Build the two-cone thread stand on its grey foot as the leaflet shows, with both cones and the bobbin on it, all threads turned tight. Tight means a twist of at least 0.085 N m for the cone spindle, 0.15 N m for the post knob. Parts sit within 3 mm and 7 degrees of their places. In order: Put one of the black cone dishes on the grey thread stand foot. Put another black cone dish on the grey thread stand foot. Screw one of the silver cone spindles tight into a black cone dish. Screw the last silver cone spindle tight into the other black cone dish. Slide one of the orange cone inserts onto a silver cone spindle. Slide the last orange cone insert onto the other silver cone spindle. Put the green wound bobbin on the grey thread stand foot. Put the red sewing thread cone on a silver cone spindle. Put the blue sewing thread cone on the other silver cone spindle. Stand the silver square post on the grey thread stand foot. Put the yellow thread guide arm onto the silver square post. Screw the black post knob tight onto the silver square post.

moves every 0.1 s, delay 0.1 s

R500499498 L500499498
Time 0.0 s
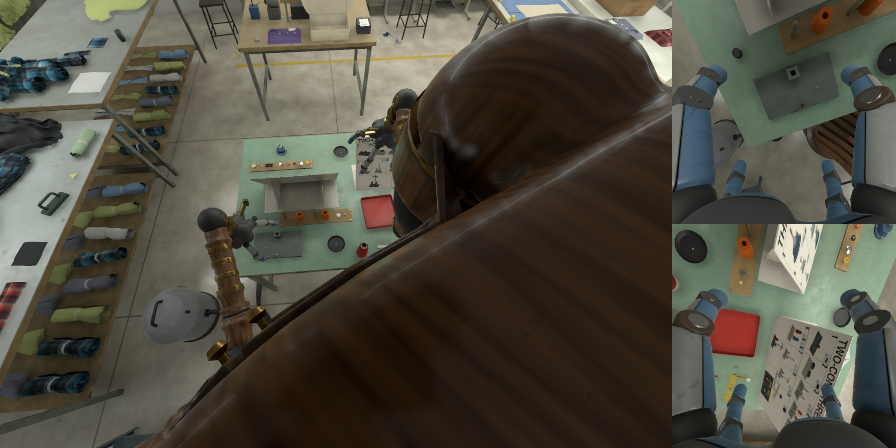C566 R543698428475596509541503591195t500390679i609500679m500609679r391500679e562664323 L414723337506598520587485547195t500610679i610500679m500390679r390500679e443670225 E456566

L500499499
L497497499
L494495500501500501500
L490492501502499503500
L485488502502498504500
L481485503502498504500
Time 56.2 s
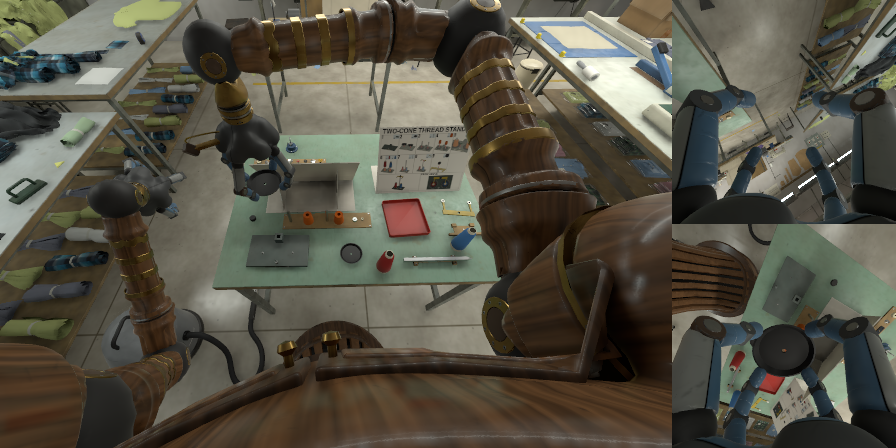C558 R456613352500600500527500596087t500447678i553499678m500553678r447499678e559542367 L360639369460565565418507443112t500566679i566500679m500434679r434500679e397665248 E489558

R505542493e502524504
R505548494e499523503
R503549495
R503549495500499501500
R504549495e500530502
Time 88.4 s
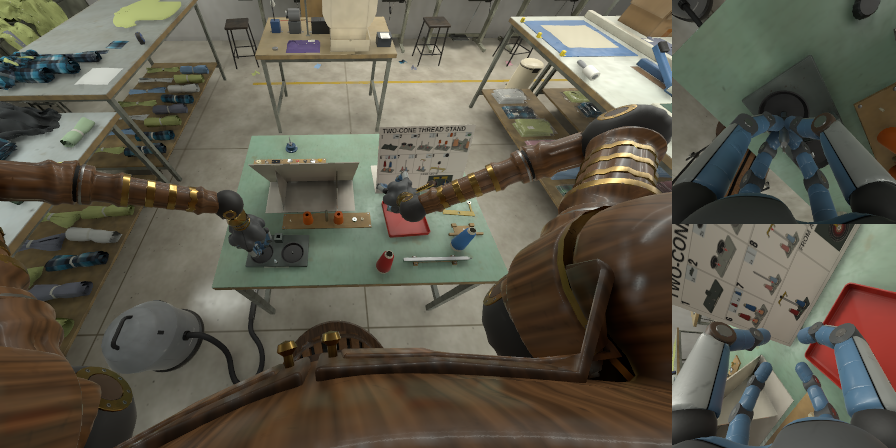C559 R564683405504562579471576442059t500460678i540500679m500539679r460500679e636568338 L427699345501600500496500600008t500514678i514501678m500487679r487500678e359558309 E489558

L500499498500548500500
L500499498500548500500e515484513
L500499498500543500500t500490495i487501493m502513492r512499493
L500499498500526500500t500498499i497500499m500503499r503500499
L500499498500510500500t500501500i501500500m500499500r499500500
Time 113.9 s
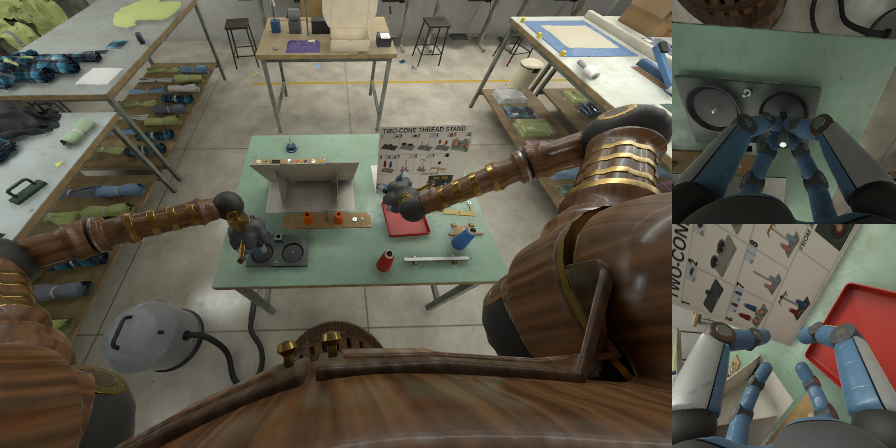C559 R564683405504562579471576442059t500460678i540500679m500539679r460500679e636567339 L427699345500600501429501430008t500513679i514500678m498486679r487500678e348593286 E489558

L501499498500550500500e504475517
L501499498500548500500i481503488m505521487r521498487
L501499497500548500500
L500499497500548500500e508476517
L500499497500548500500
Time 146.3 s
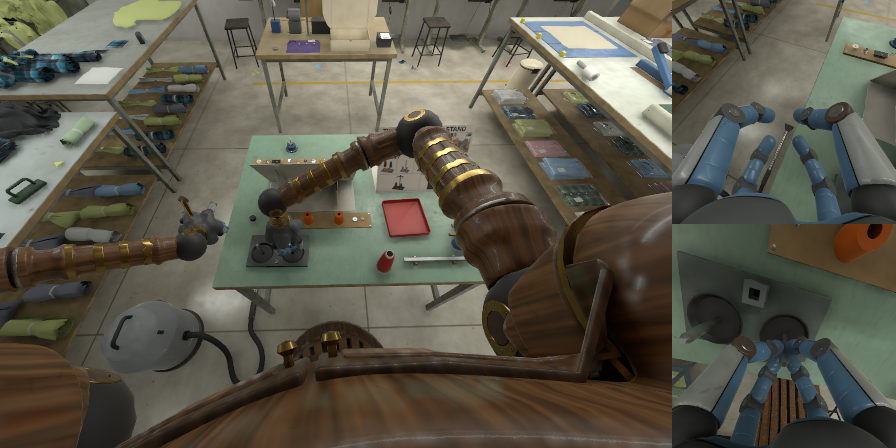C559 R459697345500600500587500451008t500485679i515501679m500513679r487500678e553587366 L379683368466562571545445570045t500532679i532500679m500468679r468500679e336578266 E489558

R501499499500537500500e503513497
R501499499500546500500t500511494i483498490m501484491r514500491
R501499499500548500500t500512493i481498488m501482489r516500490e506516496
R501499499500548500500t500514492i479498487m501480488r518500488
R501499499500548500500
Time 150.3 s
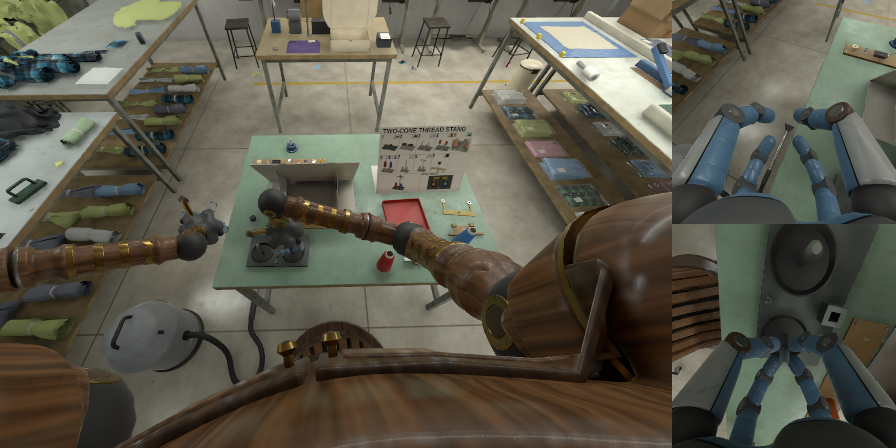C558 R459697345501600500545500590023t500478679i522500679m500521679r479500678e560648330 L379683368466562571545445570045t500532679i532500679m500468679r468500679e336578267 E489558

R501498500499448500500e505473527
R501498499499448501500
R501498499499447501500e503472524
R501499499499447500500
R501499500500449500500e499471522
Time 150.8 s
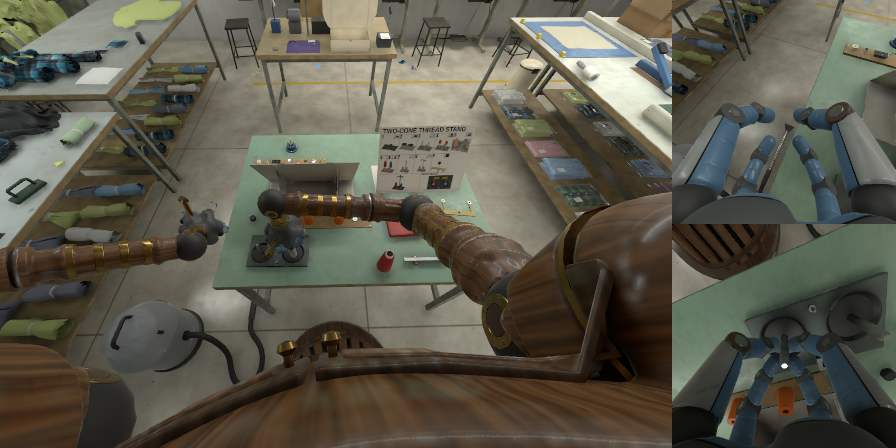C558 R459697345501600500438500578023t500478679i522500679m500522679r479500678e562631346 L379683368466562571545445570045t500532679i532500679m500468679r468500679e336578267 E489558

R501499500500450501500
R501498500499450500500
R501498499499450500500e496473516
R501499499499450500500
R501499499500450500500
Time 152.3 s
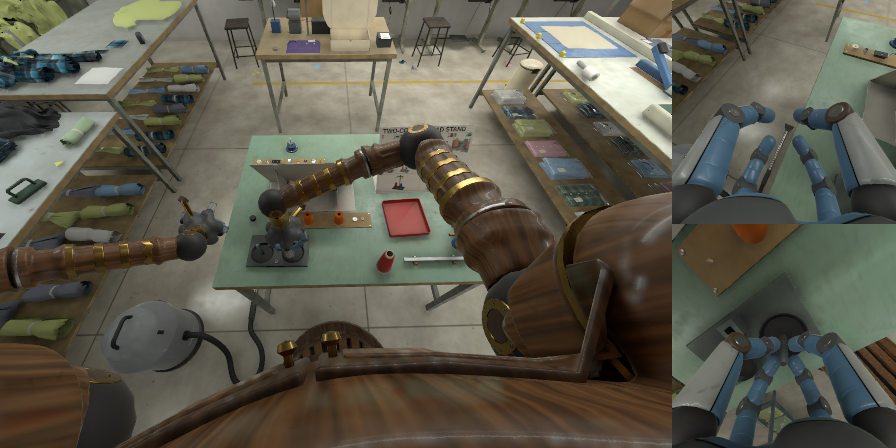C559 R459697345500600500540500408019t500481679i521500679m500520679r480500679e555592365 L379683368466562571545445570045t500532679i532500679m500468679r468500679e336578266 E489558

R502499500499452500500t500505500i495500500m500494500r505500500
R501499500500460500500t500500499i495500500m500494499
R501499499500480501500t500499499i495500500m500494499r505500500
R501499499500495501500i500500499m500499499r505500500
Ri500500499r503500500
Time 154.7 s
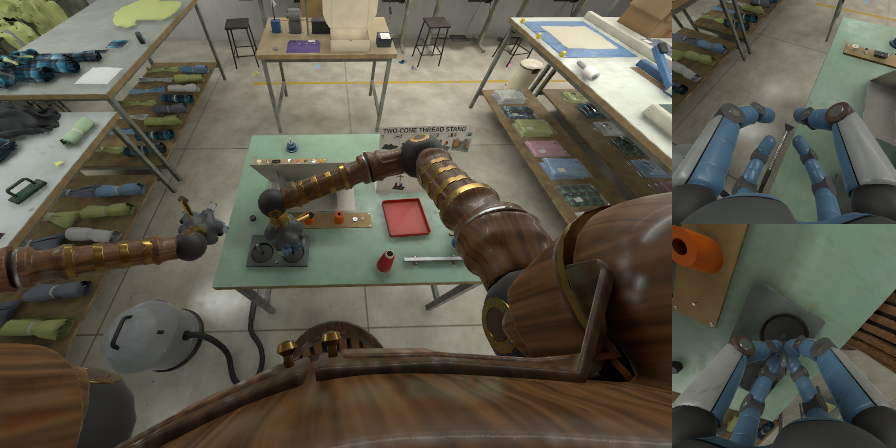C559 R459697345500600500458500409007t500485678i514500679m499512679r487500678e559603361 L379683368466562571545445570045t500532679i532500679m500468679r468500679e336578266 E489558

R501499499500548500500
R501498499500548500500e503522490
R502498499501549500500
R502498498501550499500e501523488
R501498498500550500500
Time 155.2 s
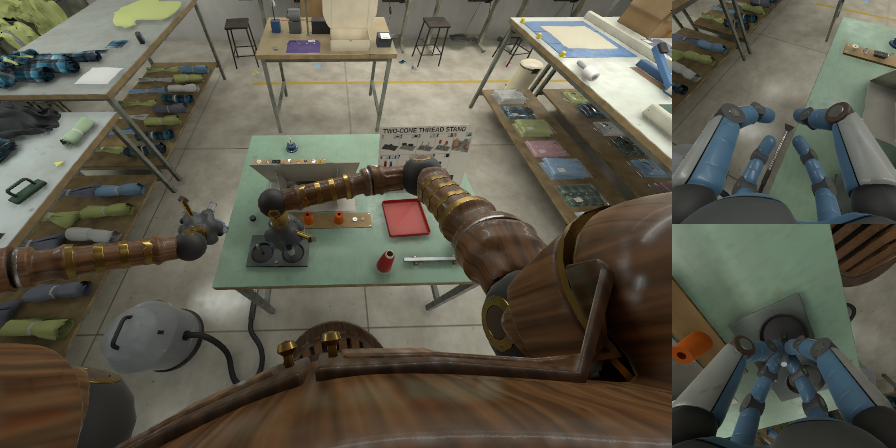C559 R459697346500600500402500482007t500485678i514500679m499513679r487500678e562617355 L379683368466562571545445570045t500532679i532500679m500468679r468500679e336578266 E489558

R501498498500550500500e501524486
R502498498500550500500
R501498498500550500500e499525483
R501498498500551500500
R501498498500552500500e496526480
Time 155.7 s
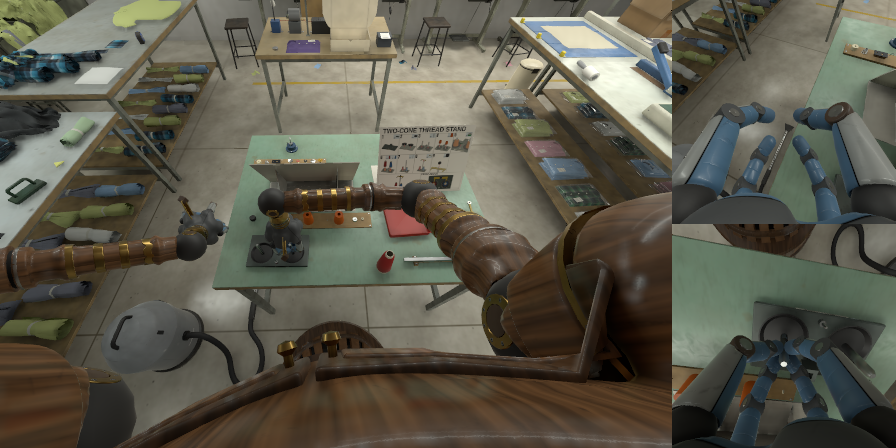C559 R459697346501600500431501572007t500485678i514500679m499512679r487500678e563632345 L379683368466562571545445570045t500532679i532500679m500468679r468500679e336578266 E489558

R501498497500553500500
R500498497501553500500e493525478
R500498498501552500500
R500498498500552500500e491523476
R500498498500552500500t499512493i478501487m500478486r518501489
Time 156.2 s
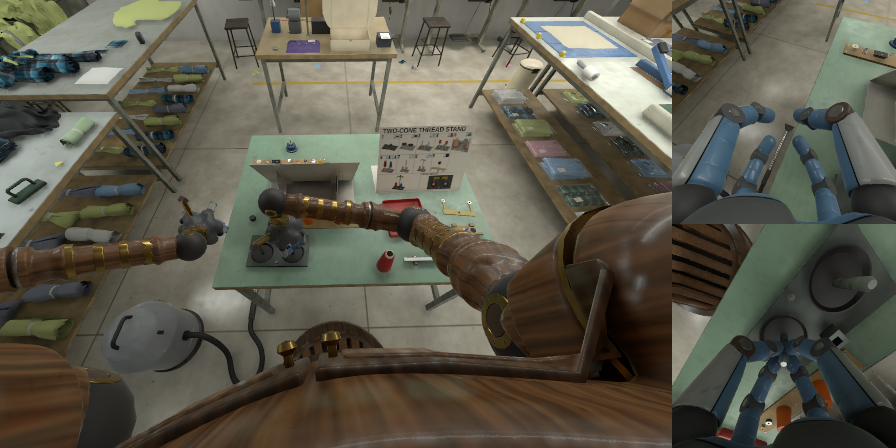C559 R459697346500600499526501597007t500485678i514500679m499513679r487500678e560646332 L379683368466562571545445570045t500532679i532500679m500468679r468500679e336578266 E489558

R500498498501552500500e488521475
R500498498501553500500
R500498499501553500500e487517476
R500498499501552500500
R500498499501540500500
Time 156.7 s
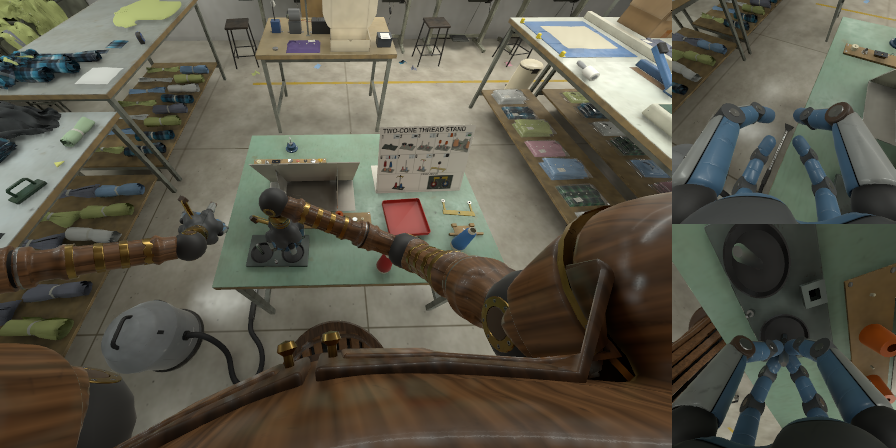C558 R459697346500600499596500527007t500485678i514500679m499513679r487500679e555658317 L379683368466562571545445570045t500532679i532500679m500468679r468500679e336578267 E489558

R500498499500518500500
hold
R500498499501500500500t499512493
Rt499512493
Rt499512493i479500486
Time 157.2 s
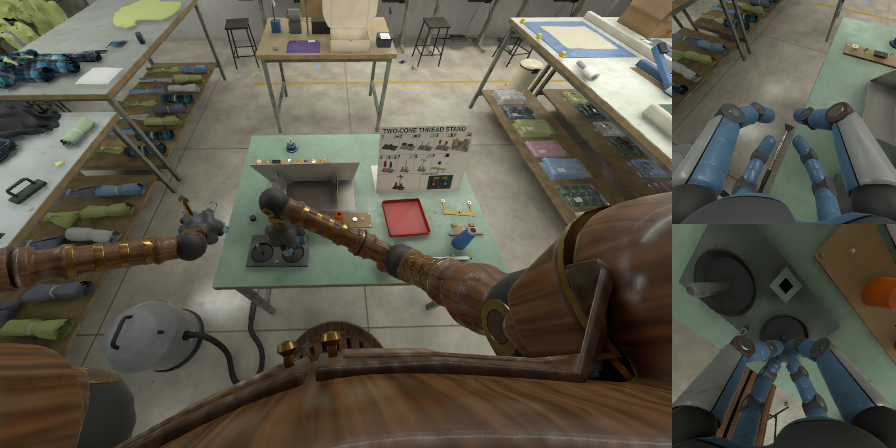C558 R459697346500600499600500501007t500485678i514500679m499513679r487500679e553659314 L379683368466562571545445570045t500532679i532500679m500468679r468500679e336578267 E489558

Rt499506497i489500494m500488494r510501495
Rt500499500i499500500m500499500r501500500
Ri501500500m500501500r499500500
Rt500498499i501500499m500501499r499500499
Rt500498500i502500499m500501499r498500499
Rt500497500i502500499m500502499r498500499
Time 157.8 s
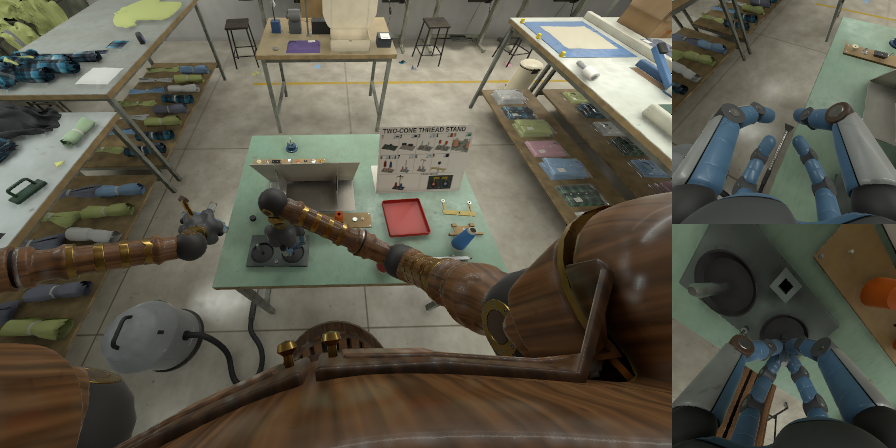C558 R459697346500600500600500501012t500483677i516501679m499515680r485500679e553659315 L379683368466562571545445570045t500532679i532500679m500468679r468500679e336578267 E489558

Rt500496501i506500500m501507499r493500500
Rm501508499r494500500
Rm501505500
Ri501499500
R501500499500497500500e501496506
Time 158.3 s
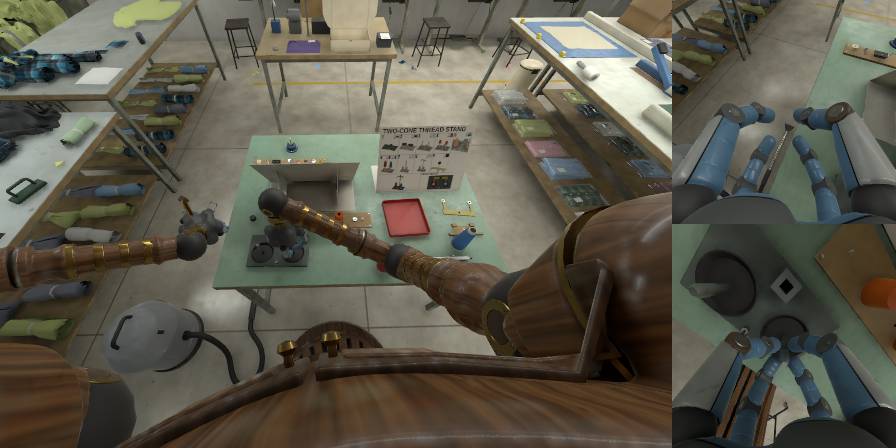C558 R459697346500600500600500501023t500479678i522501679m500522678r478500678e553659315 L379683368466562571545445570045t500532679i532500679m500468679r468500679e336578267 E489558

R501500499500478500500t500499500e505491515
R501499500500458500500
R501499500500450501500e510483526
R501499500499449501500
R502498499499449500500e509478528
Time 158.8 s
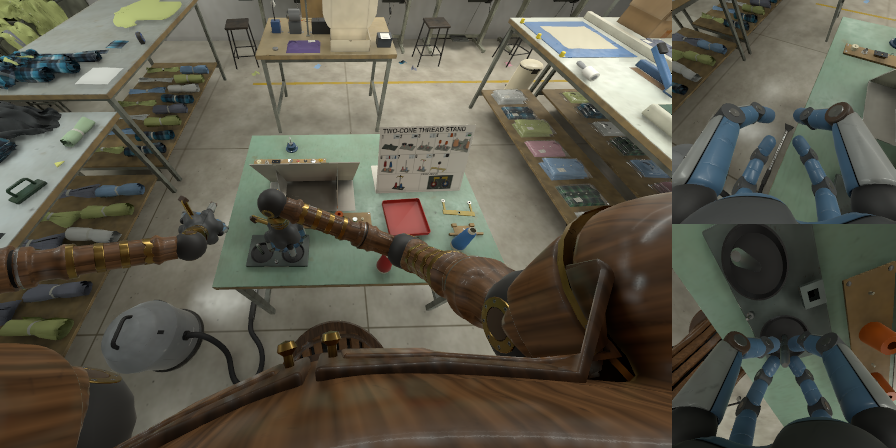C558 R459697346500600500585500552024t500478678i522500679m500522679r478500679e557654323 L379683368466562571545445570045t500532679i532500679m500468679r468500679e336578267 E489558

R502498499499450500500
R501499500499449500500e507475527
R500499500499449501500t500502500i497500500m500498500r502500500
R501499500499449501500t500504500i495500500m500495500r504500500e505473526
R501499499500449500500r504500500
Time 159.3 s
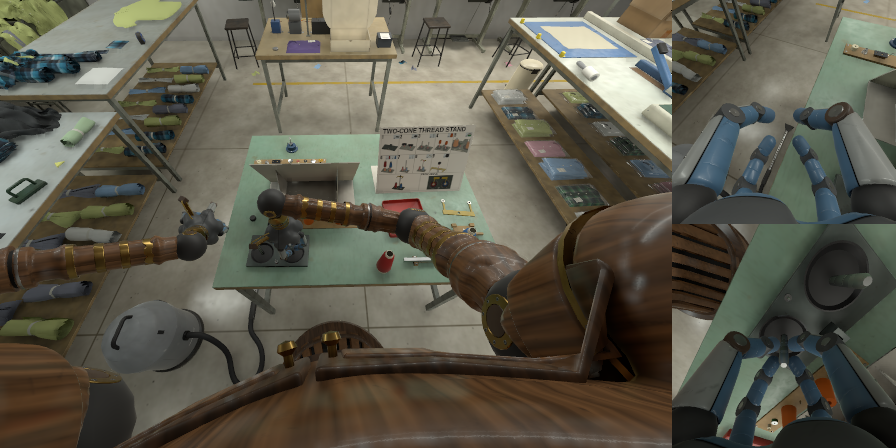C558 R459698346501600500492500600023t500479678i521500679m500522679r479500679e562638340 L379683368466562571545445570045t500532679i532500679m500468679r468500679e336579267 E489558

R501498500500449500500t500504500i495500500m500495500r505500500e501473523
R501498499499453500500t500504500i495500500m500495500r505500500
R501499499499472500500t500504500i495500500m500495500r505500500
R501499499499495501500t500504501i494500500m500495500r505500500
R501499499499521501500t500502499i496500498m500496498r504500498e500509493
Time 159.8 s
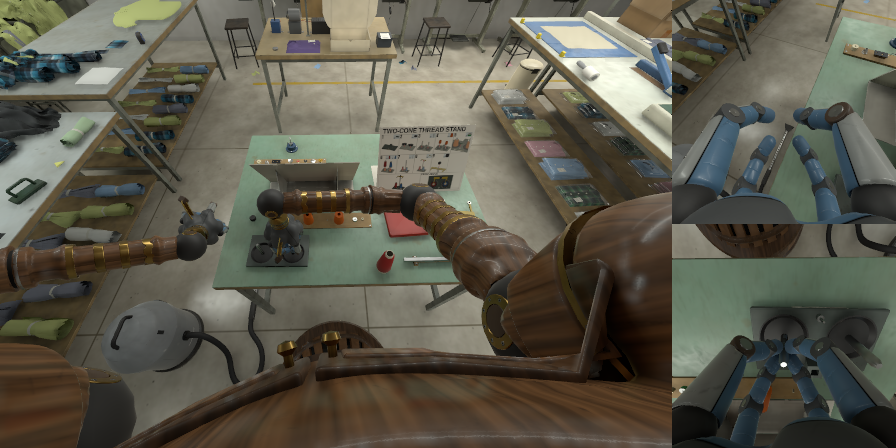C559 R459697346501600501426501568012t500484679i515500680m500516679r484500679e562629348 L379683368466562571545445570045t500532679i532500679m500468679r468500679e336578267 E489558

R501500499500542500500t500507495i488500492m500488492r512500492
R501500499500550500500t500512492i481501487m500480487r520500487e496525480
R501499499500552500500t500513491i479501486m500479486r521499486
R501499499501552500500t500512493r520499488e493525477
R501498499501551500500m499480488
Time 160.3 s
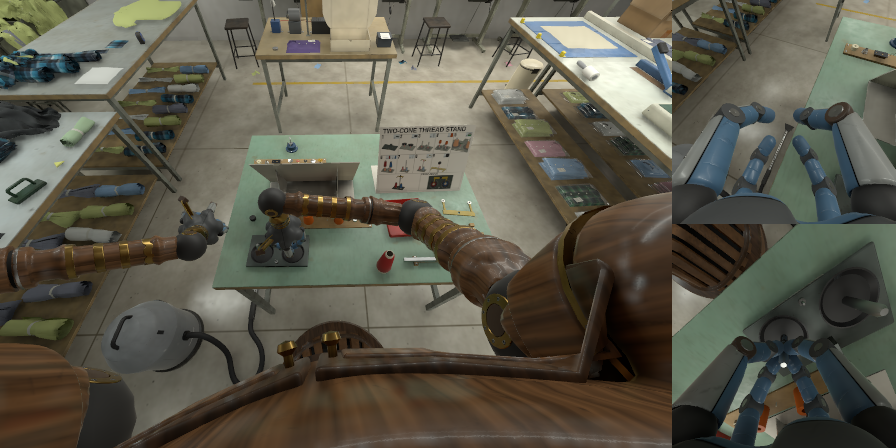C559 R459697345501600499490501600008t500486678i513499679m500514678r485500678e562640339 L379683368466562571545445570045t500532679i532500679m500468679r468500679e336578266 E489558

R501498499501551500500e491522476
R501498499501552499500
R501498499500552500500e489519475
R501498498501551500500
R501498498501551499500e488516476
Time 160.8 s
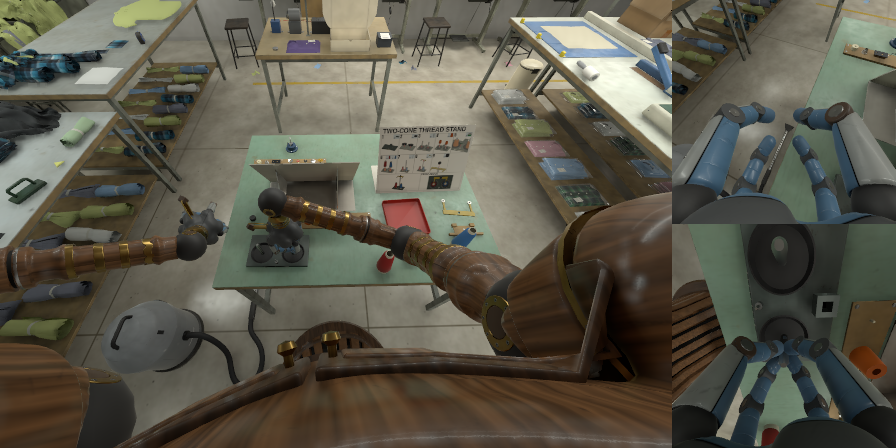C559 R459697346500600499579501562008t500486678i513499678m500514678r485500678e558652324 L379683368466562571545445570045t500532679i532500679m500468679r468500679e336578267 E489558

R501498498501548500500
R501498498501529500500
hold
Ri480502488m498480488
R501498499500500500500
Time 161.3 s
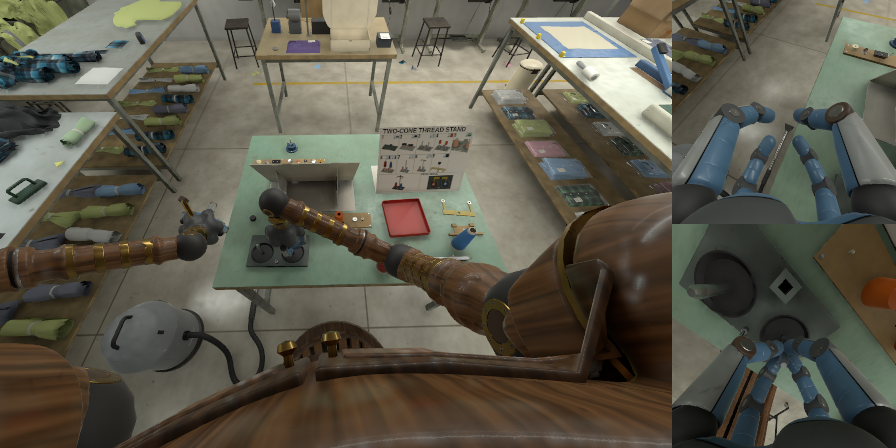C558 R459698346500600499600500500008t500486678i513499679m501514678r486500678e553659314 L379683368466562571545445570045t500532679i532500679m500468679r468500679e336578267 E489558

hold
Rt500509495i485502491m498485491r515499491
Rt500503498i495501497m499495497r505500497
Rt500499500i501500500m500501500r499500500
Rt500499500i501500500m500501500r499500500
Rt500498500i501500500m500501500r498500500
Rt500498499i502500499m500502499r498500499
Rt500495500i506500499m500505499r495500500
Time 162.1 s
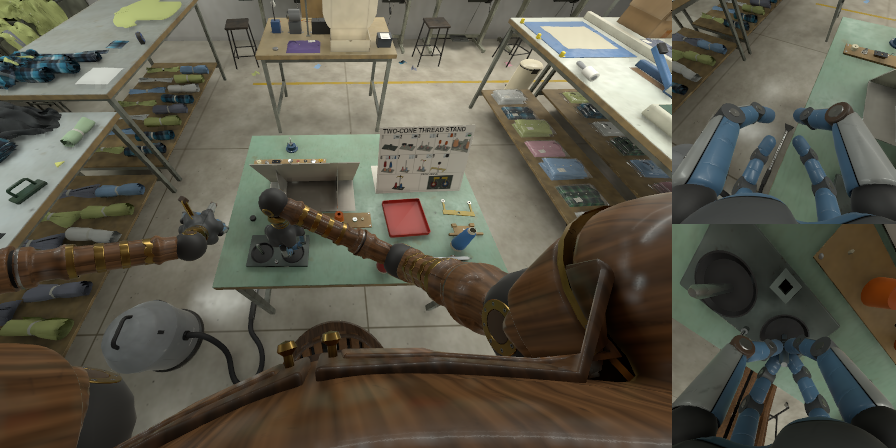C558 R459697346500600499600500500013t500484678i516499679m501516679r484500679e553659315 L379683368466562571545445570045t500532679i532500679m500468679r468500679e336579267 E489558

Ri507501499
Ri505501501
R501500499500497500500i502501501m499502501
R501499499500479500500t500499501r499500500e505492514
R501499499500460500500
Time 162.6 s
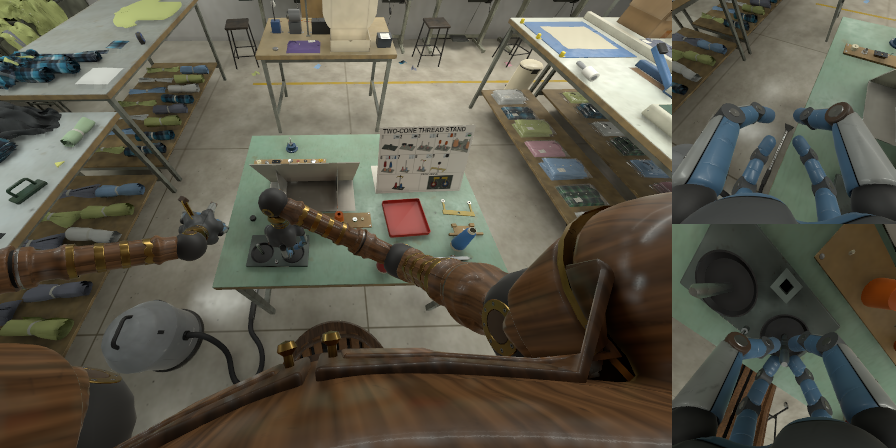C558 R459697346500600499600500507022t500479678i522500679m500521678r479500679e554658317 L379683368466562571545445570045t500532679i532500679m500468679r468500679e336579267 E489558

R502499500500452500500e510483526
R501499500500451501500
R501499500499451501500e509479528
R501499499499451500500
R501498499500451500500e507476527
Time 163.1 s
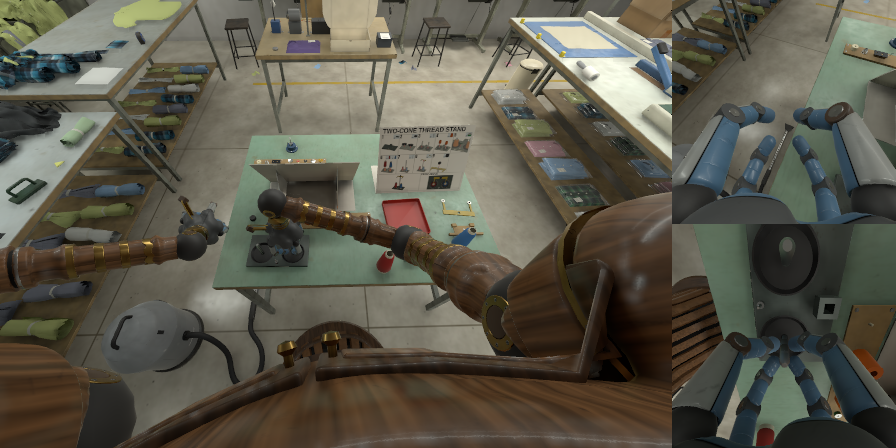C558 R459697346501600500554500584023t500478679i522500679m500522679r479500679e559647331 L379683368466562571545445570045t500532679i532500679m500468679r468500679e336578267 E489558

R501498499499450501500
R502499500499451500500e505475525
R501499500499451500500
R501498500499451500500e502474522
R501499499499451500500
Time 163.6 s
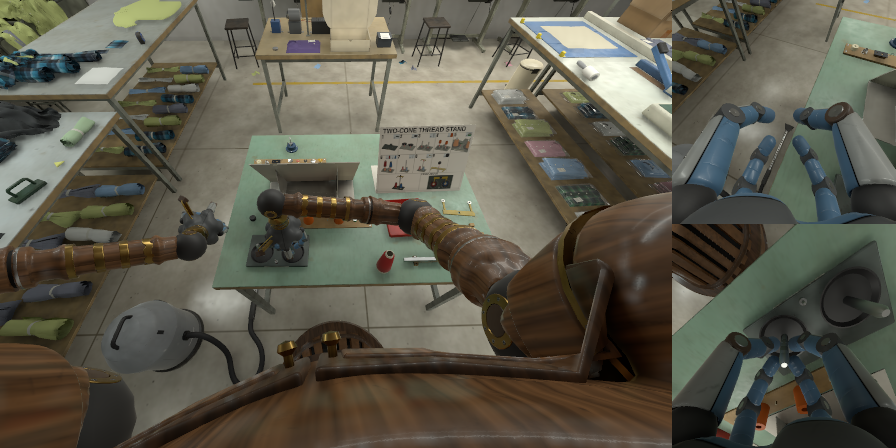C558 R459697346501600500461500592023t500478679i522500679m500522679r478500679e562633344 L379683368466562571545445570045t500532679i532500679m500468679r468500679e336578267 E489558

R501499499499451501500e500473520
R501499499499451501500
R501498500500451500500
R501498500500451500500e497474516
R501499499499451500500
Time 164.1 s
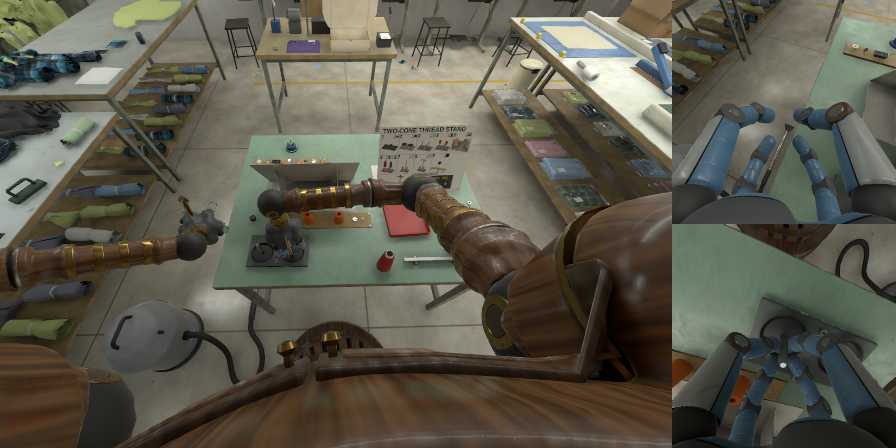C559 R459697346501600501402501521023t500478679i522500679m500522679r478500679e562619354 L379683368466562571545445570045t500532679i532500679m500468679r468500679e336578267 E489558

R501499499499451500500e496475513
R501499499500451500500
R501499500500451501500
R502499500499451501500e495478510
R502499499499451500500
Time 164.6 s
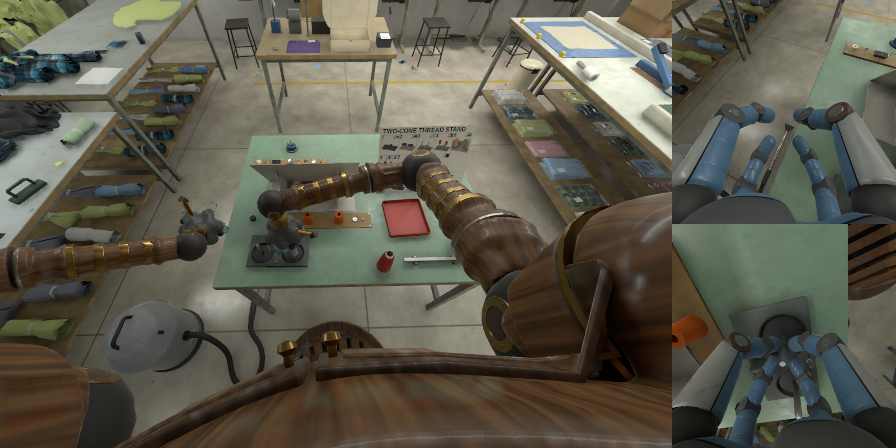C558 R459698346500600500427500432023t500478679i522500679m500522679r478500679e560606361 L379683368466562571545445570045t500532679i532500679m500468679r468500679e336579267 E489558

R501498499500451500500e492477509
R501499499500451500500t500504500i497500500m500497500r502500500
R501499499500452500500t500506500i495500500m500495500r505500500
R501499500500453501500i494500500m500495500e493482505
R501499499500453501500t500506500i494500500m500494500r505500500
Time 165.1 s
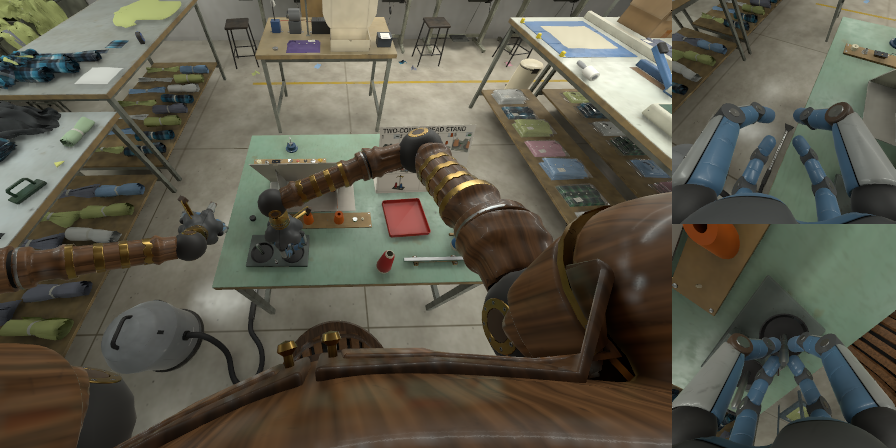C559 R459697345500600500513500401016t500483679i519500679m500519679r481500679e556594365 L379683368466562571545445570045t500532679i532500679m500468679r468500679e336578266 E489558

R501499499500454500500t500506500i494500500m500494500r505500500
R501499499500470500500t500501499i499500499m500494499r505500500
Rm501499499r505500500
R501499499499515500500t500505497i494499497m501495497r503500498e501504499
R501499500500536500500t500511495i486499493m501488493r509500494
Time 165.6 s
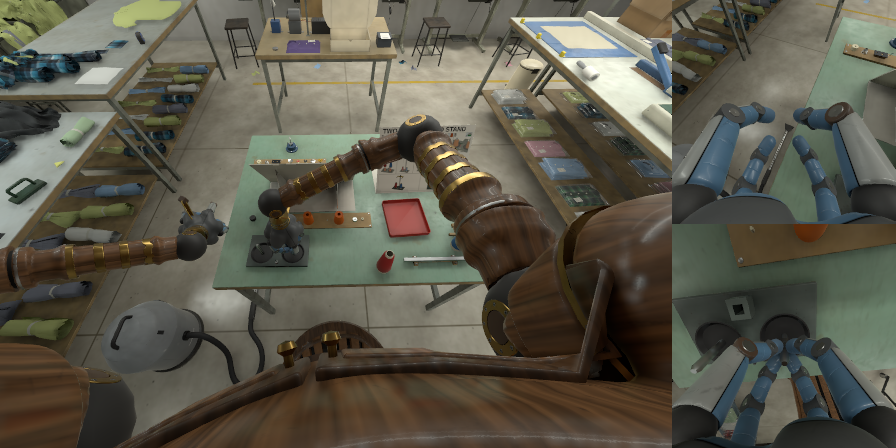C559 R459697345500600500560500420011t500484679i517501680m500515680r486500680e555590366 L379683368466562571545445570045t500532679i532500679m500468679r468500679e336578266 E489558

R502499500500545500500t500515494i480500490m500483491r514499491
R502499499500547500500t500516492i478500488m500479488r518499489e506518495
R501499498500547500500t500517490i476500486m500477486r520498487
R501499498501547500500t500517490i477500486
R501499498500548500500r519498488e504520493
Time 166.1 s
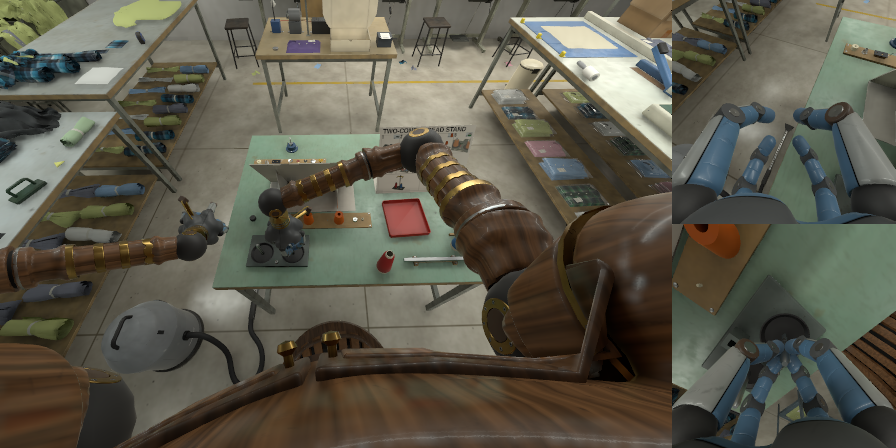C559 R459697346500600500477500403007t500487680i515500680m500514679r487501678e559601362 L379683368466562571545445570045t500532679i532500679m500468679r468500679e336578266 E489558

R501499498500549500500i477501486m499478486r519497488
R501499498500549500500
R501499498500549500500i477504486m495478487r518495489e503522490
R501499497500549500500
R501499497500550500500i477507486m493478487r517493489
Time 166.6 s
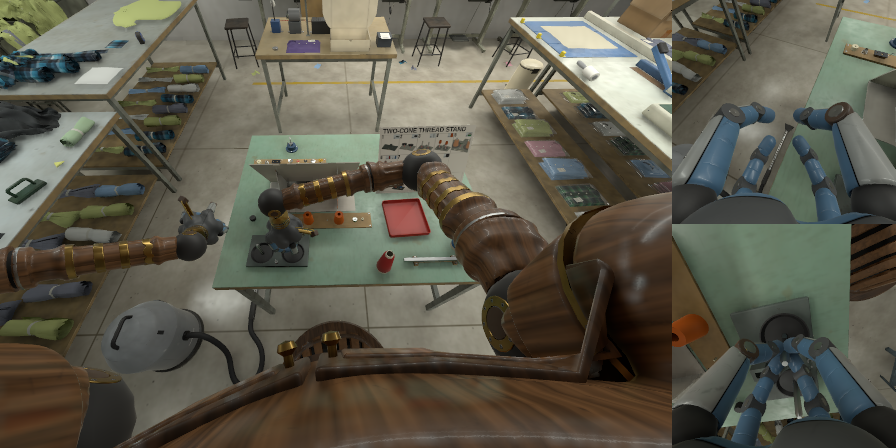C559 R459697346500600500412500453007t500487680i515497680m504514679r488503678e561610358 L379683368466562571545445570045t500532679i532500679m500468679r468500679e336578266 E489558

R501499497500550500500t501517490i477508486m492478486r517491489e502524488
R500499498500549500500t501516491i479511487m490478487r518488489
R500499498500549500500t501516490i479513487m488478486r517485488
R501498499501550500500t501516490i481514488m487480487r518483488e500525483
R501498499501550500500t501516490i482516488m486480487r518481488
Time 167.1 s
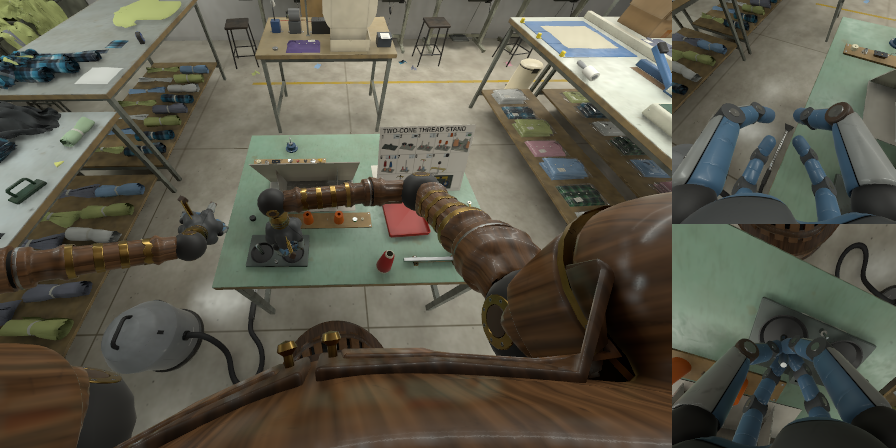C559 R459697345501600500416501554005t500487680i511494678m506512678r488508677e563627349 L379683368466562571545445570045t500532679i532500679m500468679r468500679e336578266 E489558

R501499500501550500500t501516490m485481487e498524482
R502498501500550500500t501516491i484514489m484482488r519480488
R503498500500550500500t501517490i485512490e497524479
R504498499501550499500t502517490
R504499498501550499500t502517490i484504490m486485491e494524477
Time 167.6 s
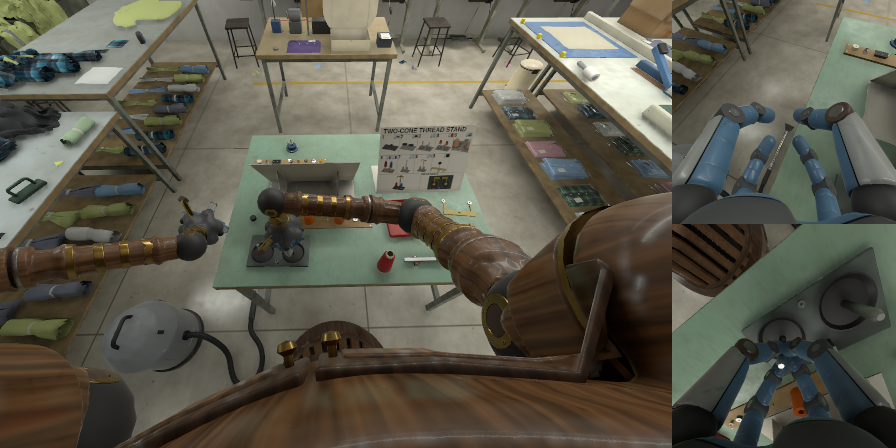C559 R458697346500600499487501599004t500486680i510498677m504511678r489511677e562638340 L379683368466562571545445570045t500532679i532500679m500468679r468500679e337578267 E489558

R505499497501550499500t502518490i483502489m487486491e493523477
R505498497500550499500t501518490m497481488r513478492e492522476
R504498496500550499500t500518490r515488491e490521475
R503499495501550499500e489519475
R502498495501549499500i483507489r512489492e488517476
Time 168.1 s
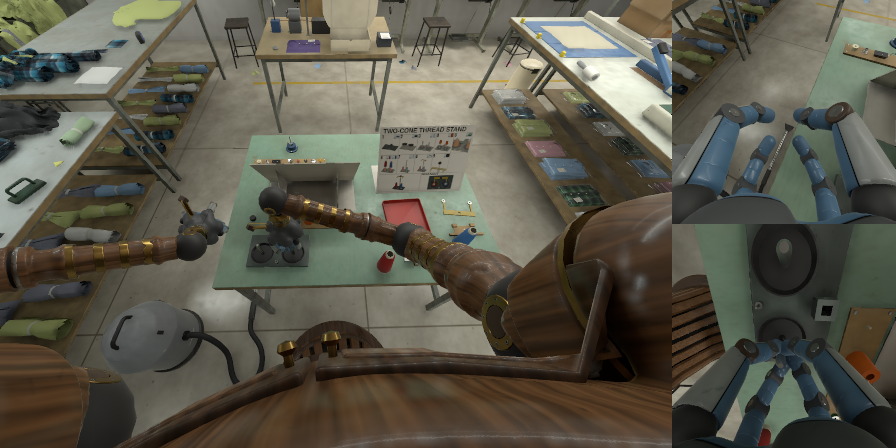C559 R459697346500600498574501567003t500485681i509494677m507508676r493511675e559651326 L379683368466562571545445570045t500532679i532500679m500468679r468500679e336578266 E489558

R502498495501549499500i483506489r512488492e487515477
R501499495501538499500i482506489e490511483
R501499496500517500500
R500499495500504500500
R500499495
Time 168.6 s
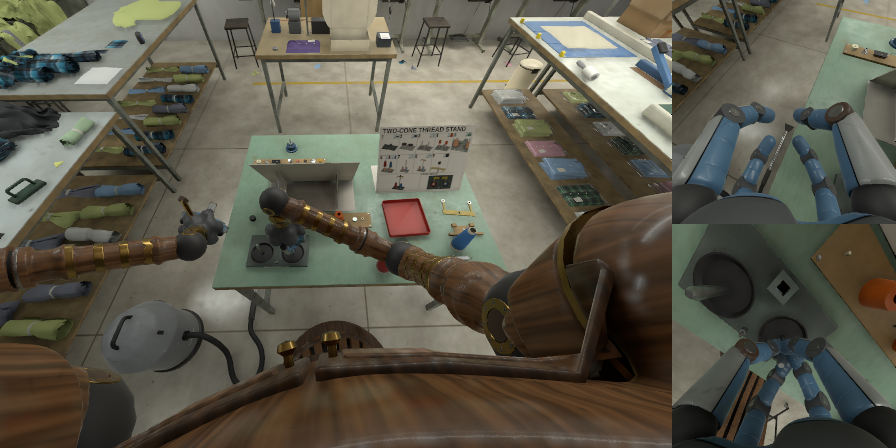C559 R459697346499600499600501499003t500485681i510494677m509508676r494512674e554658315 L379683368466562571545445570045t500532679i532500679m500468679r468500679e336578266 E489558

hold
R501499499500500500500
hold
hold
hold
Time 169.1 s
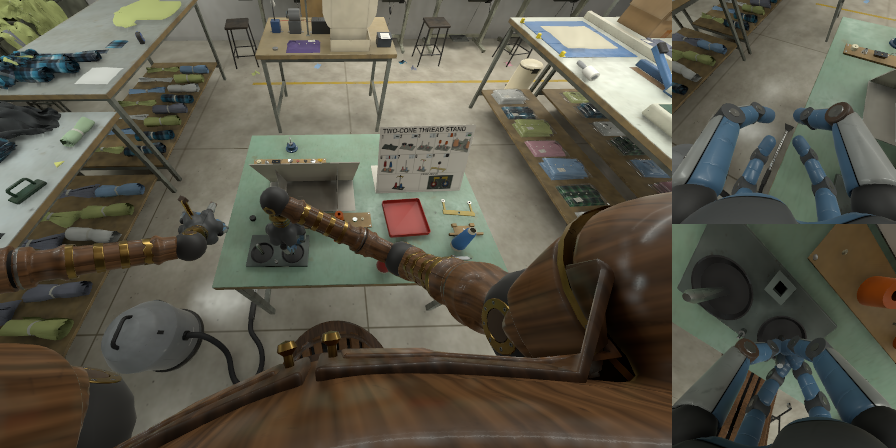C558 R459697347500600499600500498003t500485681i509494677m508508676r494512674e554658316 L379683368466562571545445570045t500532679i532500679m500468679r468500679e336578267 E489558

R501499499500500500500
hold
Rr513488492
Rt500518489i483505489m492485490r512488492
R501499499500500500500i483504489m491485490
Rr511488492
Rt500517489i484504489m491486490
R501499499r511488492
Rt500513492i488503492m494490493r508494494
R500499496500499500500t500503498i497501498m496499498r501496498
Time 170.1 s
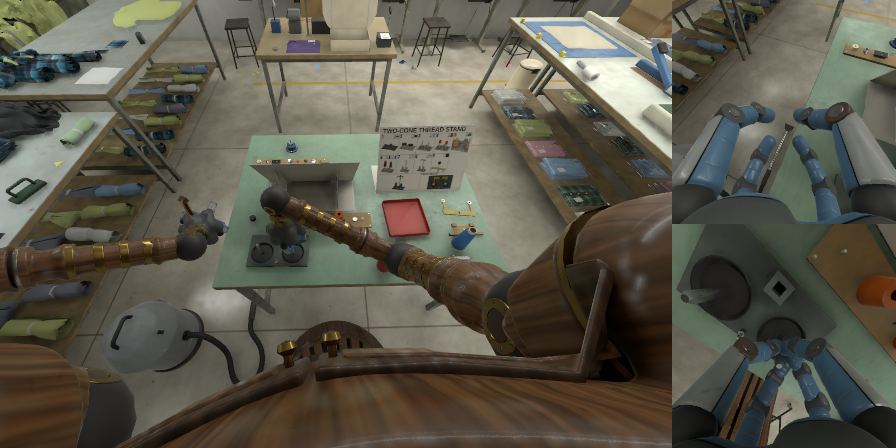C558 R460697347500600499600500497004t500485680i509494676m507508675r493512674e554658315 L379683368466562571545445570045t500532679i532500679m500468679r468500679e336578267 E489558

R499499494500498500500t500495500i507502501m496508501r492495502
R499499494t500491499i513504502m494515502r485495503
Rt500491499i513504502m494515503r483494504
R500499498t500495500i511504502m494511503r486490504
Rt500499499i505502501m497504501r495492502
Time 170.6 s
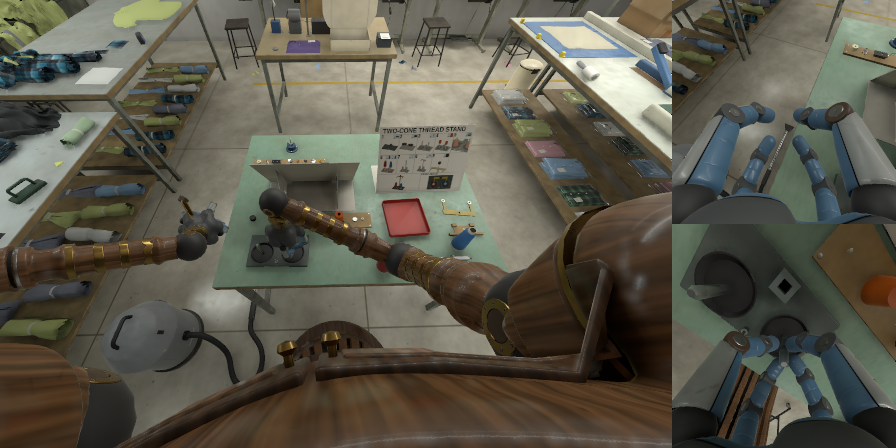C558 R459697346500600499600500499029t500475680i523499678m501524678r476505678e554659315 L379683368466562571545445570045t500532679i532500679m500468679r468500679e336578267 E489558

Ri501501501m498500501r501495501
Rt500502499m500499500
Ri498500500
Rm500499500r502500500
R501494499
R502487499t500496500i503501500m501503500r497500500
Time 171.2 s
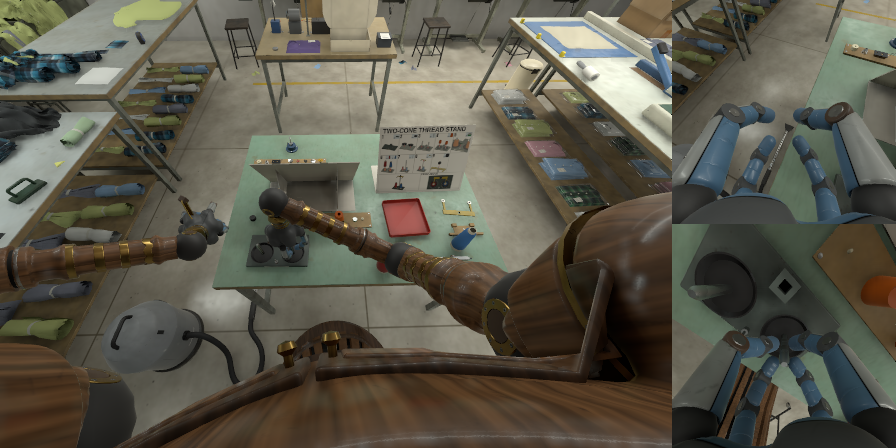C558 R459697346500600499600500499027t500477679i523500679m499524679r477500679e554658316 L379683368466562571545445570045t500532679i532500679m500468679r468500679e336578267 E489558

R504478501501497500500t500491500i509501500m501508500r491500500e500490515
R507472504503493499500m501508500e508481529 L502498499t500501500i502500500m500498500r499500500
R515473508505488499500i507500500e517478533 L508496501499498497500t500507500i507500500m500493500r494500500
R523478511506483498500e524480528 L516492503497496493500
R531482514507478497500e530482521 L529488506495493489500r495500500
